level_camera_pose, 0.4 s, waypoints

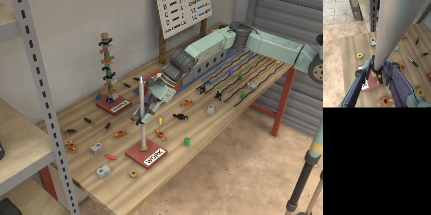R -66 760 945, -57 77 -30, -53 -7 84, 27. Base. Camera 1674, 0 61 79, 100 0 0
R484690486443577470447493584027 B500500500

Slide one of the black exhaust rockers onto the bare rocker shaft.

R484716486443577470447493584023
